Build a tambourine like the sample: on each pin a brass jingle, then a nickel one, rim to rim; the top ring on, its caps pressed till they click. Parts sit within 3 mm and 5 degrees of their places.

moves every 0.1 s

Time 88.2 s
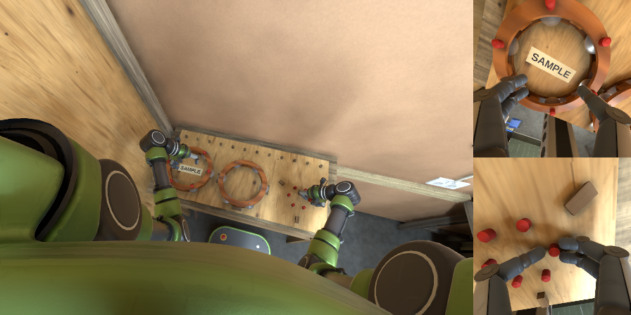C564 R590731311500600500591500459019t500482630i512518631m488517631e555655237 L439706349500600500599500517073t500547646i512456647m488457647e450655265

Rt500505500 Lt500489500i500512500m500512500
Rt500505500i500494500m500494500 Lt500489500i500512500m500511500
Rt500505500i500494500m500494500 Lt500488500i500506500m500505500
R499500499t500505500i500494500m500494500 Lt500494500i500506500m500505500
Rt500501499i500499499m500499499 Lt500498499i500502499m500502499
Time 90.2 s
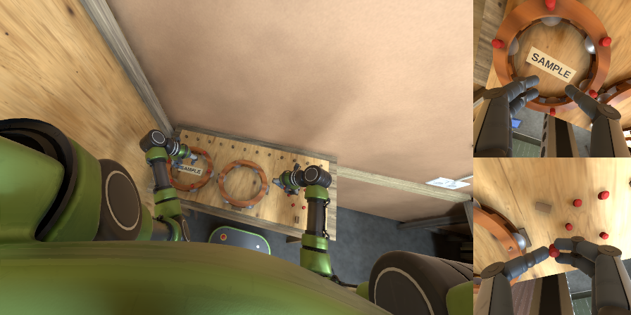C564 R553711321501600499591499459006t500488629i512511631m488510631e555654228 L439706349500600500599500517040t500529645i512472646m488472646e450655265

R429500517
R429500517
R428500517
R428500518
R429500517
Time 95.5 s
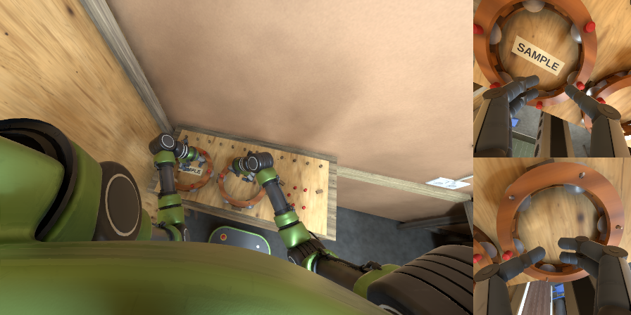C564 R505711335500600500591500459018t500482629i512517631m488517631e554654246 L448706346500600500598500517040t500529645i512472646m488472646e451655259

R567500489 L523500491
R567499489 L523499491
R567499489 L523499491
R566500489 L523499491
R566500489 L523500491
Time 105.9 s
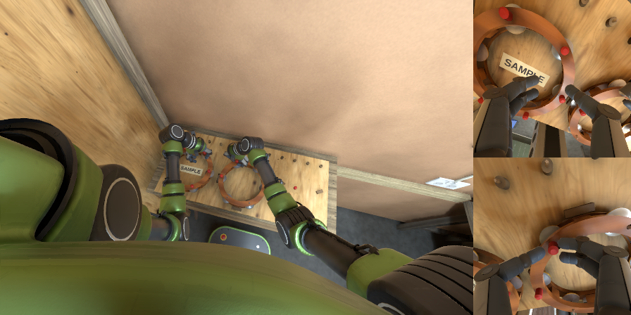C564 R500719358500600500591500459018t500482630i512517631m488517631e545648270 L456706357500600500598500517040t500529645i512472646m488472646e449655268

R515474490 L514499498
R530477479 L517499498
R544485469 L520499498
R552492463 L523499498
R556497460 L526499498
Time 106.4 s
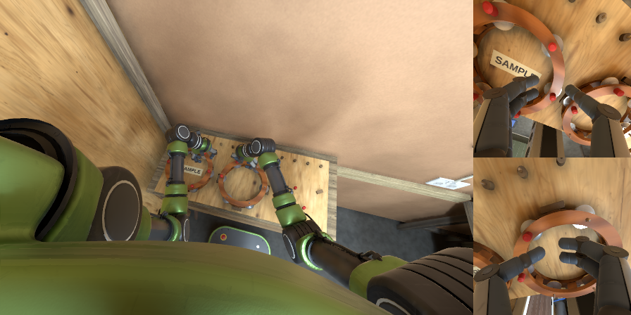C564 R512711350500600500591500459019t500482630i512517631m488517631e551652259 L462706357500600500598500517040t500529645i512472646m488472646e450655268

R557499460 L527499498
R557500460 L527499499
R557500460 L526500499
R556500459 L526500499
R556500459 L526500499
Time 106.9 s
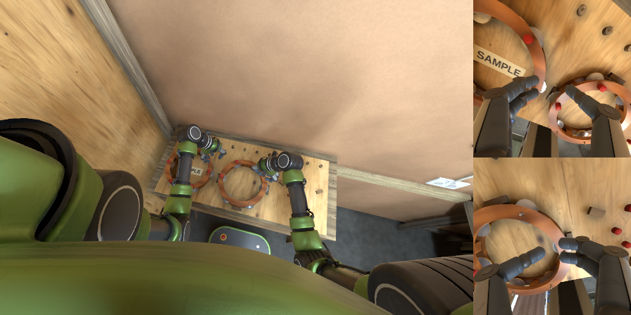C564 R535711334500600500591500459019t500482630i512517631m488517631e556655240 L473706357500600500598500517040t500529645i512472646m488472646e450655268

R556500459 L527499499
R557500460 L527499498
R557499460 L526499498
R556499460 L525499498
R556500460 L523499499
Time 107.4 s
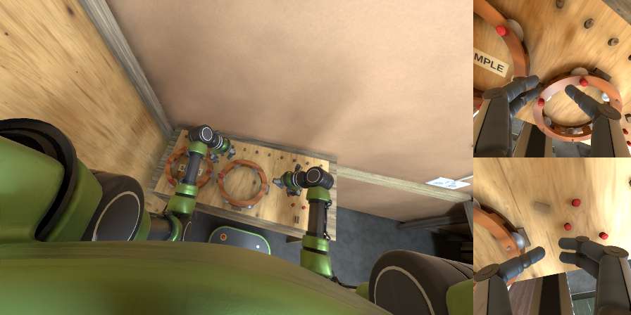C564 R559711317500600500591501459019t500482630i512517631m488517631e553654226 L484706357500600500598500517040t500529645i512472646m488472646e450655269

R555501460 L521500499
R552506463 L518500499
R547511467 L515500499
R533519476 L511499499
R520523486 L508499499
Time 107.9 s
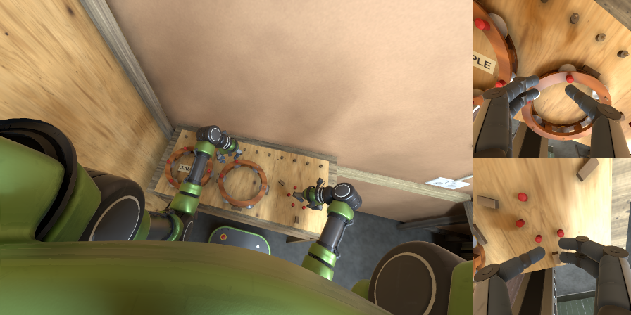C564 R579714303499600501591501459019t500482630i512517631m488517631e547653224 L491706357500600500598500517040t500529645i512472646m488472646e451655271

R508519493 L505499499
hold
hold
hold
hold
hold
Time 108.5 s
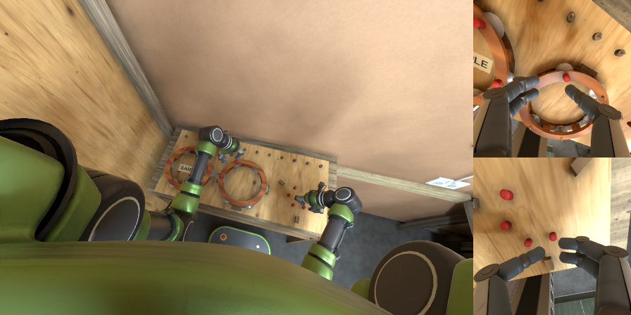C564 R581719302500600500591500459019t500482630i512517631m488517631e547653225 L493706357500600500598500517040t500529645i512472646m488472646e451655271

R500500500
R499500500
hold
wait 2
R500506499 L500510500
R500513499 L500520500
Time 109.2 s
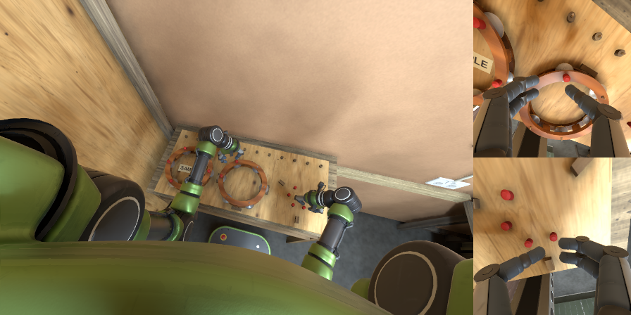C564 R581720302500600500591500459019t500482630i512517631m488517631e547653225 L493706357500600500598500517040t500529645i512472646m488472646e451655271

R500519499 L500524500
R499520500 L500521499
R499519500 L500516499
R499518499 L500513499
R500516499 L498515498
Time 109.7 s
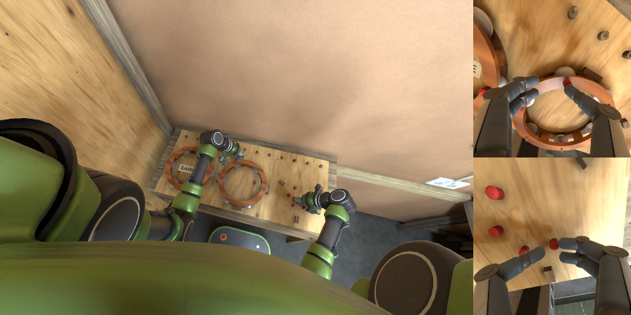C564 R581728302500600500591500459019t500482630i512517631m488517631e548654226 L493713358501600501598499517038t500527644i512472646m488472646e451655272

R500513500 L497518498
R500508501 L497518498t500502502
R499504501
Lt500502502
Rt500505500i500495500m500496500 Lt500503503
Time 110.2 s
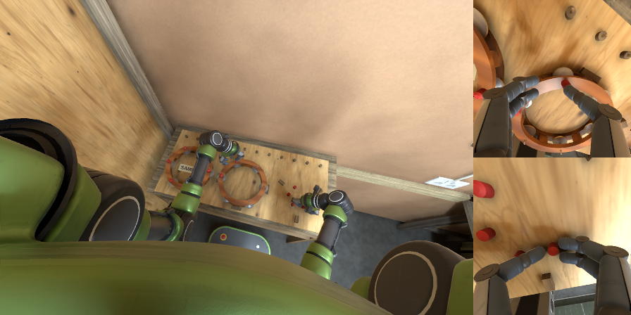C563 R581731303500600500591500459019t500482630i512517631m488517631e548654228 L494714359503600502598496517038t500526643i512472646m488472646e451655273

Rm500495500
Rt500505500i500495500m500495500
Rt500505500i500495500m500495500
Rt500501500i500499500m500495500 Lt500505504
Rm500495500
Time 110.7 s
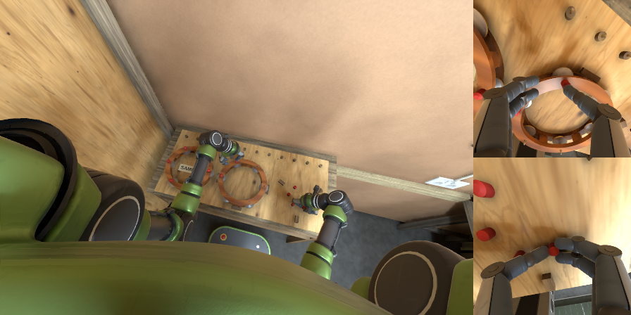C563 R581731303500600500591500459007t500487630i512512632m488510631e548654228 L494714359504600502598496517037t500526644i512472646m488472646e451655273

Ri500500499m500495500 Lt500506504
Rt500502499i500498499m500500499 Lt500507504
Rt500504498i500497498m500500499 Lt500508504
Lt500508504
R500498502i500497499 L497515497t500509504
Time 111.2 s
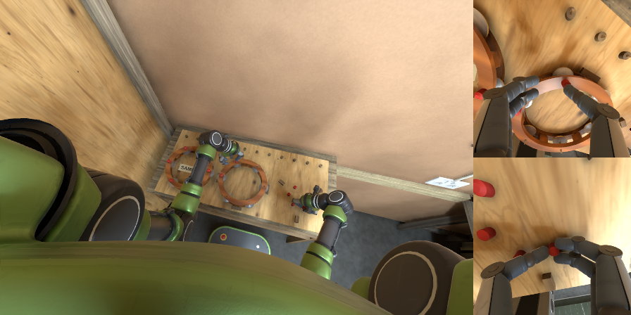C563 R581731303500600500591500459006t500488629i512512631m488508630e548654228 L494714359504600502598496517038t500527645i512472646m488472646e451655273

R500486502t500502499 L497509497
R500471502m500499499 L497500497
R496454502 L498487497t500509503
R489446502 L498476497
R472454503 L490475493t500502500
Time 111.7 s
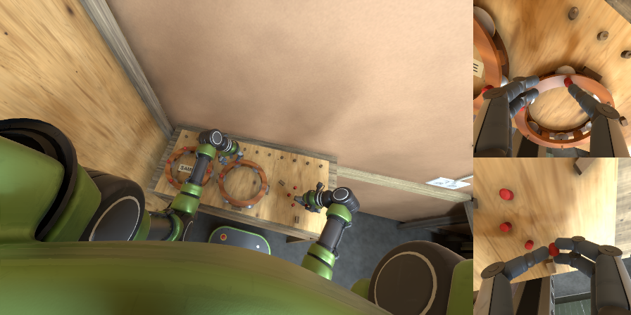C564 R580719302500600500591500459005t500488629i512512631m488508630e547653224 L493711357501600500598499518047t500536649i512472646m488472646e451655270

R453470503 L479483487t500495497
R439486504 L470493482t500494497
R433495505 L466497481t500495497
R431499507 L466499482
R431501507 L466500483
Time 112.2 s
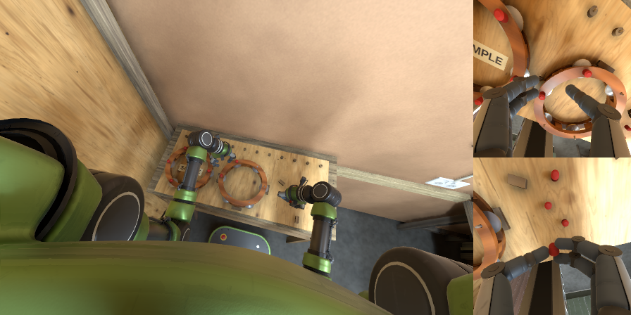C564 R557711305501600499591499459005t500488629i512512631m488508630e550652215 L482706352500600500598500517041t500529645i512472646m488472646e449655264

R431501508 L467500483
R432501507 L467499483
R431501507 L467499481
R431500507 L466499481
R430500507 L466500481
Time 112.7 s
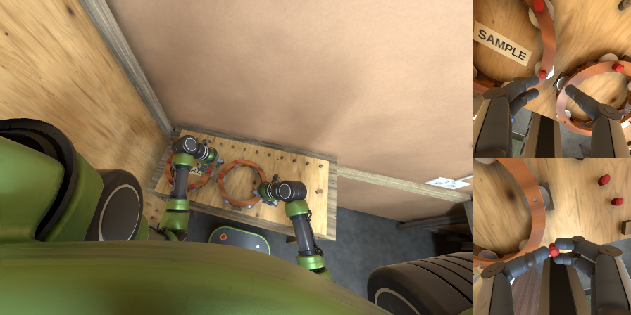C564 R529711308501600500591499459005t500488629i512512631m488508630e561652216 L468706344500600500598500517040t500529645i512472646m488472646e449654255

R431500507 L467500482
R431500508 L468499482
R431501508 L469499483
R432502507 L471499485
R437504506 L475499487
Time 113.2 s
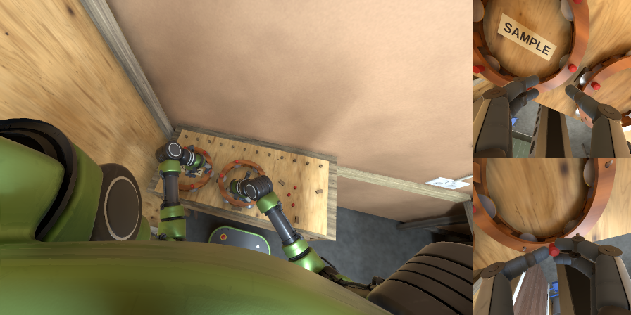C564 R501711311501600500591499459005t500488629i512512631m488508630e561654231 L455706338500600500598500517040t500529645i512472646m488472646e452653249

R452510504 L481500489
R470516502 L486500491
R486515501
hold
hold
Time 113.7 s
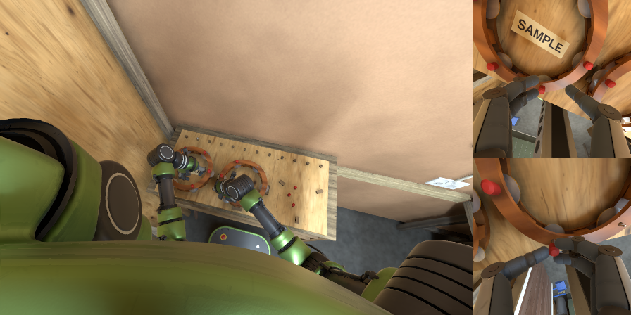C564 R488716313501600500591499459005t500488629i512512631m488508630e557655238 L449706335500600500598500517040t500529645i512472646m488472646e455653248

R501500499
hold
hold
hold
R500501499
R500503498
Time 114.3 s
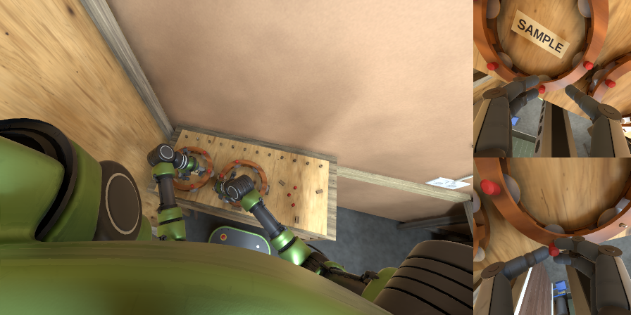C564 R488716313500600500591500459005t500488629i512512631m488508630e557655238 L449706335500600500598500517040t500529645i512472646m488472646e454653248

R501505498
R501507498
R501508499
R500508499
R500506500i500496498m500500501
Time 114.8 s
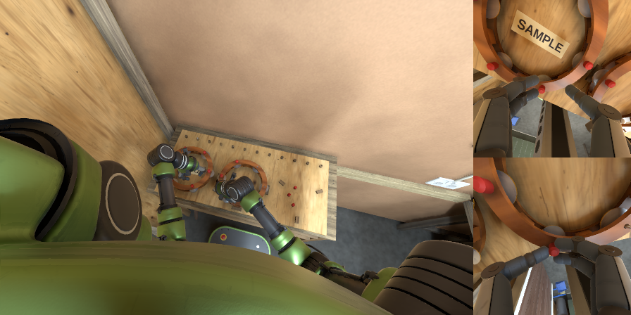C564 R488719312500600500591500459005t500488629i512512631m488508630e557655238 L449706335500600500598500517040t500529645i512472646m488472646e454653248

hold
hold
hold
hold
Rt500501500i500498499
Rt500501500i500499500
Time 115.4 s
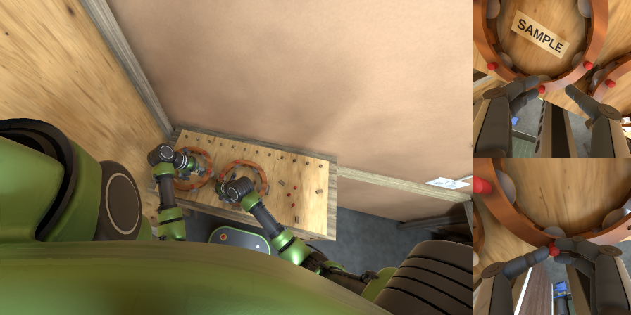C564 R488720313500600500591500459005t500488629i512512631m488509631e557655238 L449706335500600500598500517040t500529645i512472646m488472646e454653248

Rt500498500i500502500m500502500
Rt500497500i500503500m500503500
Rt500496500i500504500m500505500
Rt500495500i500505500m500508500
Ri500503500m500506500
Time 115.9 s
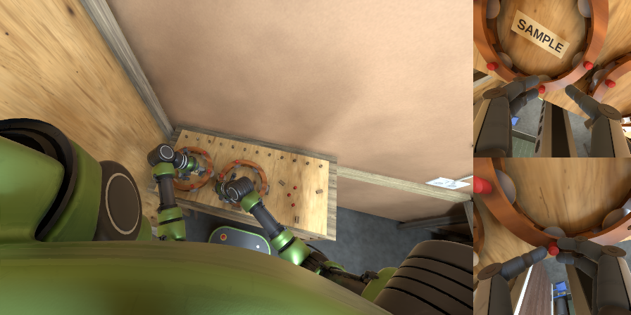C564 R488720313500600500591500459014t500484630i512516632m488513631e557655238 L449706335500600500598500517040t500529645i512472646m488472646e454653248

Ri500501499
hold
hold
R500493499 L502499497
R500482499 L505499495
R509475500 L510499491
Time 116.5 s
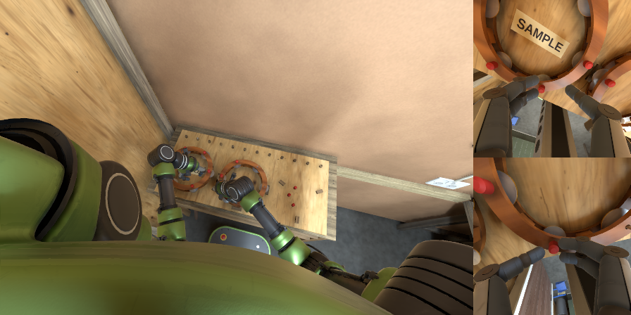C564 R488718312500600500591500459019t500481630i512517631m488517631e557655238 L450706334500600500598500517040t500529645i512472646m488472646e454653247

R526475503 L514500489
R544481506 L518500486
R558489508 L522500483
R565495509 L524499482
R568499509 L524499481
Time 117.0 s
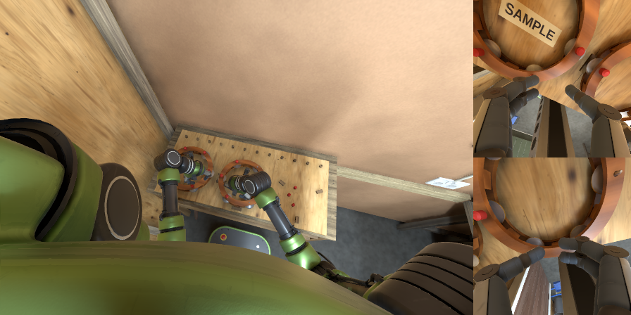C564 R505711315500600500591500459019t500481630i512517631m488517631e560654231 L457706329500600500598500517040t500529645i512472646m488472646e454651241

R568500510 L524499481
R568500510 L524500481
R567500511 L524500481
R568500511 L524500481
R568500511 L524499481
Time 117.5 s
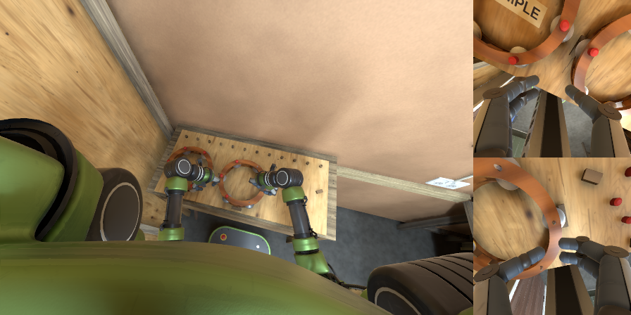C564 R533711320499600500591501459019t500481630i512517631m488517631e558654227 L467706321500600500598500517040t500529645i512472646m488472646e449649232

R568500510 L524500482
R568500510 L524500482
R568500511 L522500483
R566503511 L520500485
R561508510 L517499487
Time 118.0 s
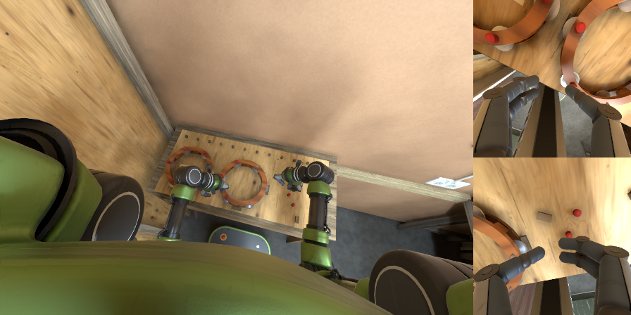C564 R561712325499600500591501459019t500481630i512517631m488517631e555655234 L477706315500600500598500517040t500529645i512472646m488472646e441646227

R548516507 L514499489
R531522505 L510499491
R515521502 L507500494
R505514500
hold
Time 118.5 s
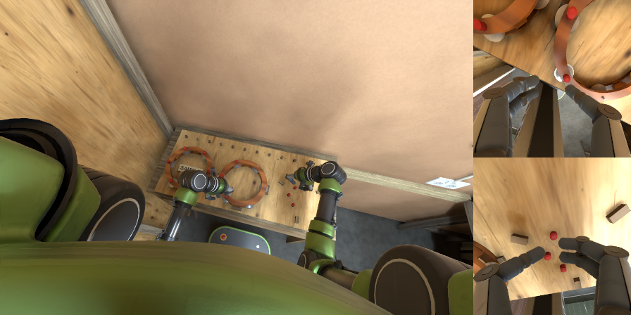C564 R574719327500600500591500459019t500481630i512517631m488517631e557655240 L481706311500600500598500517040t500529645i512472646m488472646e436645226

hold
hold
R500509500 L500512500
R501518500 L500523500
R500524501 L500527500
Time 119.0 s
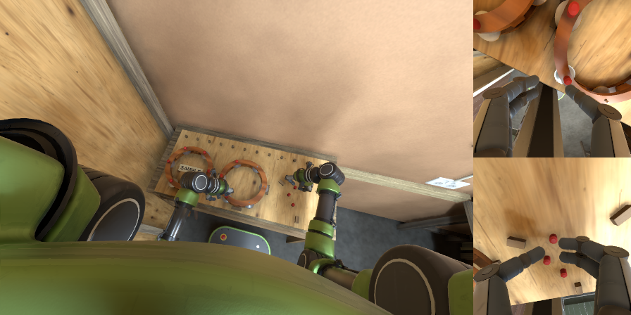C564 R574723327500600500591500459019t500481630i512517631m488517631e557655241 L481710311500600500598500517040t500529645i512472646m488472646e437646227

R500524501 L499523500
R500522500 L499518500
R500519499 L499516499t500500501
R500513499 L498516498
Lt500502502
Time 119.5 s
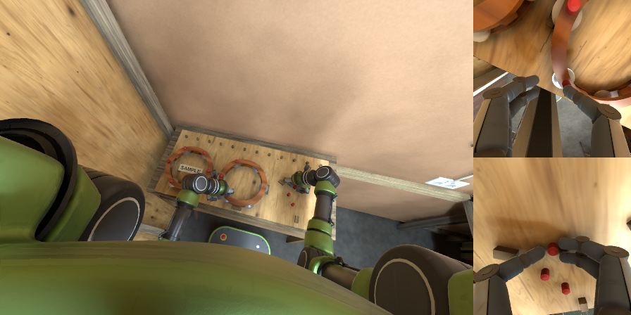C563 R574731328500600500591500459019t500481630i512517631m488517631e558655244 L482714313503600501598497517036t500525643i512472646m488472646e437646228

Lt500505503
Rt500505500i500496500m500495500
Ri500495500 Lt500506504
Rt500505500i500495500m500494500 Lt500507504
Rt500506500i500495500m500494500
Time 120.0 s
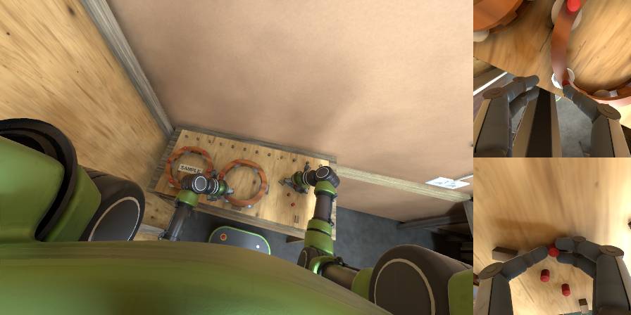C563 R574731328500600500591500459009t500486630i512513631m488512631e558655243 L482714313504600501598496517036t500525643i512472646m488472646e438646228

Rt500506500i500495500m500494500 Lt500507504
Rt500501499i500500499m500499499
Rt500502498i500499499m500498498 Lt500508504
Lt500509504
R500497501 L497513498t500510504
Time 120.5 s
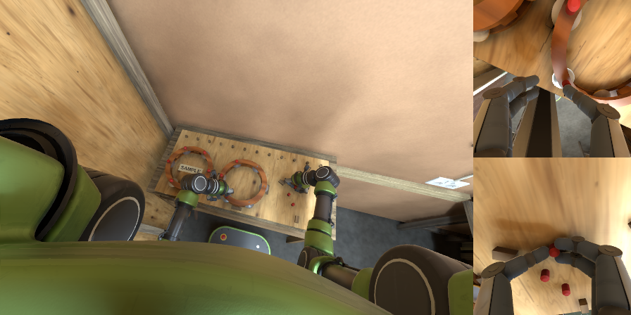C563 R574731328500600500591500459006t500488630i512512631m488510631e558655243 L482714313504600502598496517037t500525644i512472646m488472646e438646228

R499485501m500499499 L497506498t500511505
R499469501 L497498498t500512505
R494453499 L498486498t500512504
R487445496 L499476500t500511503
R469455489 L498476507t500503500
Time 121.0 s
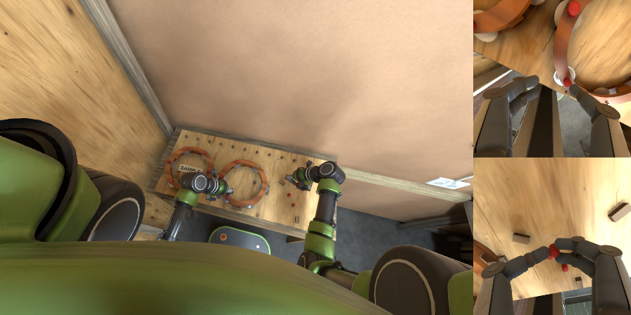C564 R572716326501600500591500459006t500488629i512512631m488511631e557655239 L481709312501600500598499517048t500537649i512472646m488472646e437646226

R452472482 L495483513t500496498
R439488476 L493493519t500495498
R434496475 L492497521t500494497
R433499475 L492499522t500496498
R433501476 L493499521
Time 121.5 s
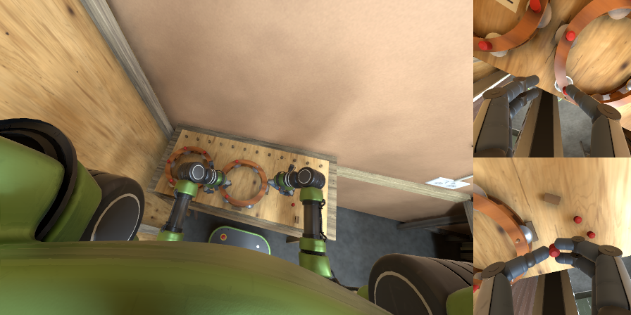C564 R547711318501600500591499459006t500488629i512512631m488511631e555654226 L478706320500600500598500517041t500530646i512472646m488472646e442648232

R433501476 L494499519
R433501475 L494499517
R434501475 L495499514
R437503477 L496499512
R452511482 L497500509
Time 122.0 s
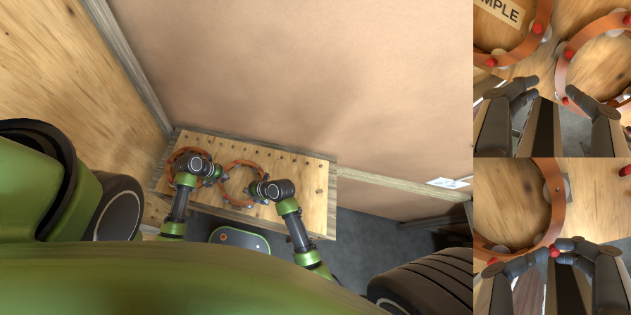C564 R520712308501600500591499459006t500488629i512512631m488511631e562653219 L476706327500600500598500517040t500529645i512472646m488472646e445651238

R469518488 L498500507
R485517494
hold
hold
hold
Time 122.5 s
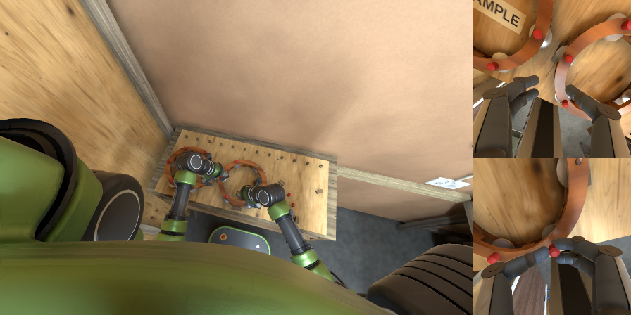C564 R514716306500600500591500459006t500488629i512512631m488511631e565653220 L476706328500600500598500517040t500529645i512472646m488472646e446651240

hold
R500501499
R500503499
R500506499
R500508500
R500509500
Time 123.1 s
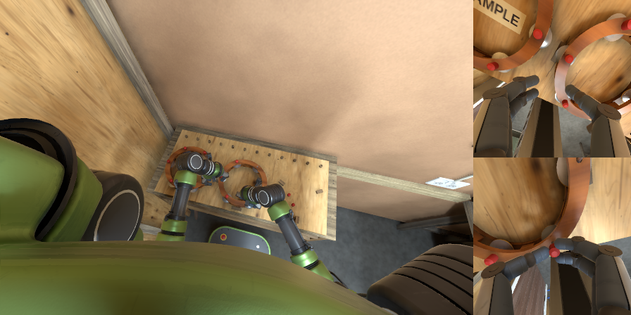C564 R514718306500600500591500459006t500488629i512512631m488511631e565653220 L476706328500600500598500517040t500529645i512472646m488472646e446651240

R500509500t500501499i500498498
hold
hold
R500501499
hold
hold
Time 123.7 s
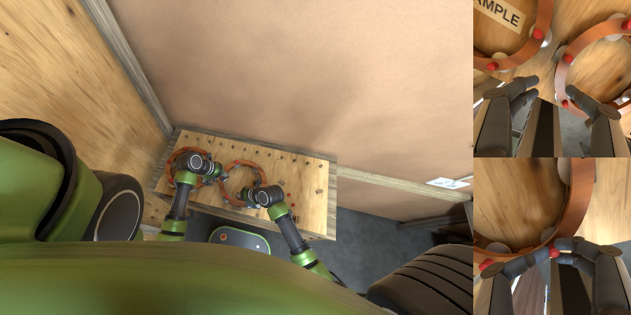C564 R514721306500600500591500459006t500488629i512511630m488511631e564653221 L476706328500600500598500517040t500529645i512472646m488472646e446651240

hold
Ri500499500m500499500
Rt500501500
Rt500499500i500501500m500501500
Rt500498500i500502500m500502500
Rt500496500i500504500m500504500
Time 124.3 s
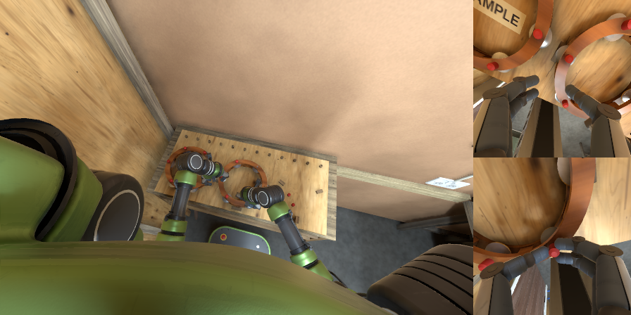C564 R514721306500600500591500459008t500487629i512512630m488511631e564653221 L476706328500600500598500517040t500529645i512472646m488472646e446651240

Rt500496500i500504500m500505500
Rt500496500
Rm500503500
R500497500
R500487500 L506500495
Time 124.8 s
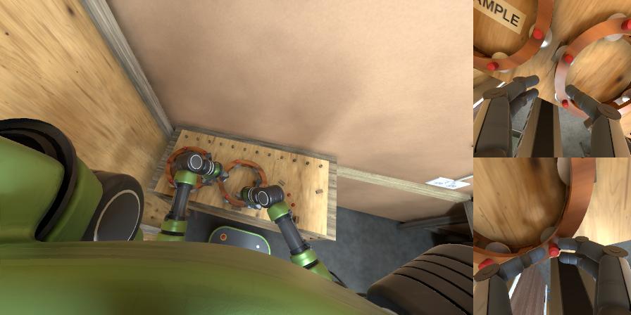C564 R514720306500600500591500459018t500482629i512516630m488517631e564653221 L476706328500600500598500517040t500529645i512472646m488472646e446651240

R503477499 L512500490
R518473499 L521499483
R536477498 L527499479
R553485498i500501501 L531499476
R563493498 L533500474
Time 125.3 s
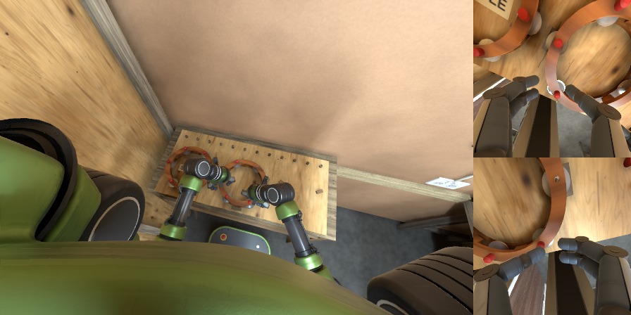C564 R524712306500600500591500459018t500482629i512516630m488517631e563652216 L484706322500600500598500517040t500529645i512472646m488472646e440650237

R568498497 L534500474
R569500498 L535500473
R570500498 L535500474
R569501498 L534500474
R565506498 L532500476
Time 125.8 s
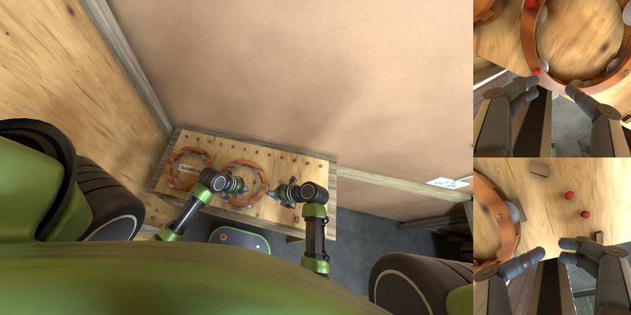C564 R552711306499600500591501459018t500482629i512517631m488517631e552651214 L498706311499600500598500517040t500529645i512472646m488472646e430649239

R558513498 L528500479
R542520499 L522499483
R525524499 L516499487
R511519499 L510499492
hold
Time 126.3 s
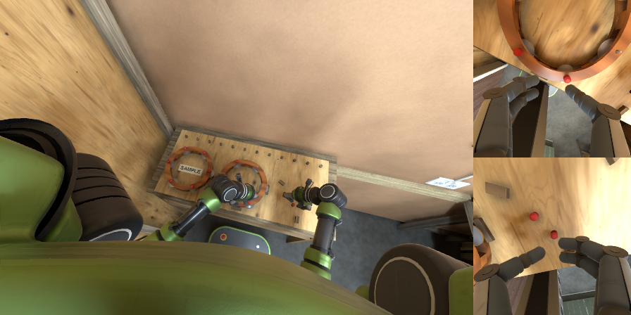C564 R568719305500600500591500459018t500482629i512517631m488517631e548653220 L507706305500600500598500517040t500529645i512472646m488472646e425649244

hold
hold
R499500500
hold
R500503500 L500506500
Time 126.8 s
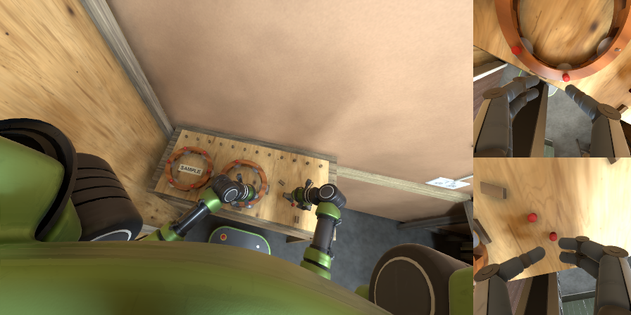C564 R568719305500600500591500459018t500482629i512517631m488517631e548653220 L508706304500600500598500517040t500529645i512472646m488472646e425649245

R500510500 L499515500
R500516501 L499522501
R499519501 L499522500
R499519501 L500519500
R500518500 L500515499
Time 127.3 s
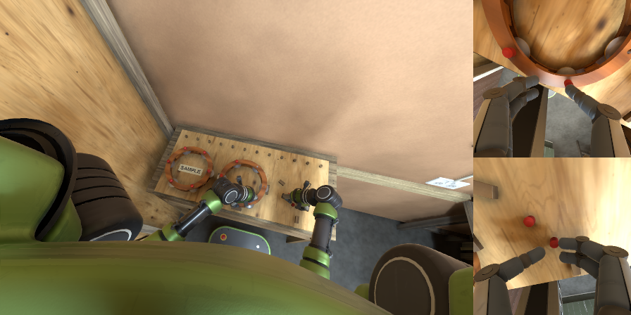C564 R568725305500600500591500459018t500482629i512517631m488517631e549653221 L508713305500600500598500517040t500529645i512472646m488472646e426649245

R500516500 L500513499
R500514499 L498516498
R500511500 L497516498
Lt500502502
Lt500502502
